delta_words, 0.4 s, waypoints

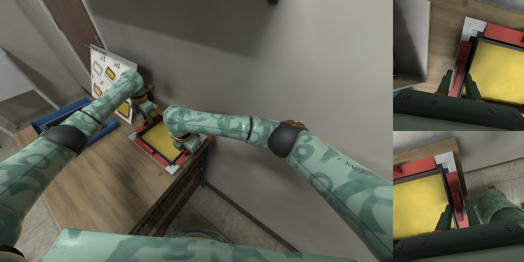R -33 478 292, 10 99 13, 79 1 -62, 30. L -245 476 464, 0 100 0, 79 0 -62, 30. Base. Camera 523, 0 77 63, 100 0 0

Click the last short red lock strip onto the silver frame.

R left 1 up 22 away 1 L up 19 near 1 tipaway 0 B500500500
